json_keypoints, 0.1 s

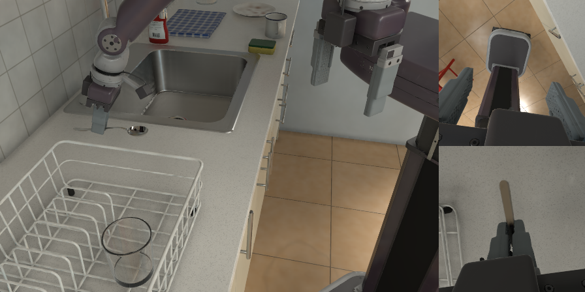R 597 -461 98, 26 -14 -96, -58 -81 -4, 8. L 351 13 338, 0 0 -100, 0 -100 0, 94. Camera 776 355 616, -43 -69 -59, -85 53 0
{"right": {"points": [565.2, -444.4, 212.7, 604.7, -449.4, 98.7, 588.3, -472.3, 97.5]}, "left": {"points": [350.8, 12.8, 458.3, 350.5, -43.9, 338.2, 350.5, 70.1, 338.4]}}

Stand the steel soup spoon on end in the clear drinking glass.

{"right": {"points": [556.0, -439.7, 248.1, 605.6, -442.3, 138.4, 596.0, -459.8, 136.3]}, "left": {"points": [350.3, 13.0, 458.5, 350.2, -43.9, 338.4, 350.1, 70.1, 338.5]}}
